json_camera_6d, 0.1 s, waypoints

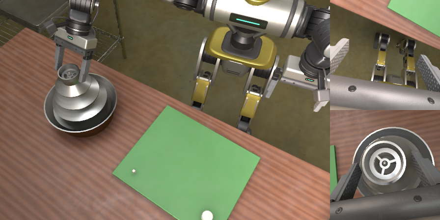R -280 -112 859, -29 86 42, -86 -43 27, 82. L 325 -28 739, 0 54 84, -94 -30 19, 110. Base. Camera 1745, 0 -54 -84
{"right": {"position": [-0.280, -0.112, 0.859], "rotation": [-0.415, 0.284, -0.864, -0.861, -0.430, 0.272], "gripper": 0.082}, "left": {"position": [0.325, -0.028, 0.739], "rotation": [-0.352, 0.787, -0.506, -0.936, -0.297, 0.190], "gripper": 0.110}, "base": [0.000, 0.000, 0.000]}

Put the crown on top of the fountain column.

{"right": {"position": [-0.273, -0.136, 0.840], "rotation": [-0.416, 0.284, -0.864, -0.861, -0.430, 0.273], "gripper": 0.082}, "left": {"position": [0.325, -0.028, 0.739], "rotation": [-0.352, 0.787, -0.506, -0.936, -0.297, 0.190], "gripper": 0.110}, "base": [0.000, 0.000, 0.000]}
